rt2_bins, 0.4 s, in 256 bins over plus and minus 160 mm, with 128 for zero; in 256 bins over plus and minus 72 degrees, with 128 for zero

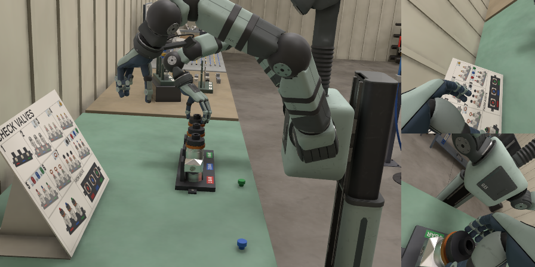R 411 -133 141, 1 0 -100, -90 43 -1, 57, tips 13 5 104, 17 74 105, 3 74 105, -11 74 102. L 504 350 314, -1 0 -100, -82 57 1, 66, tips 13 0 105, 20 -79 106, 5 -78 106, -8 -34 55. Base. Camera 257 1372 547, 9 -95 -29, -99 -11 5

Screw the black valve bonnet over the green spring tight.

0 128 127 128 128 128 128 76 128 128 128 128 128 128 128 128 128 128 128 128 128 127 128 128 128 128 46 128 128 128 128 128 128 128 128 128 128 128 128 128 128 128
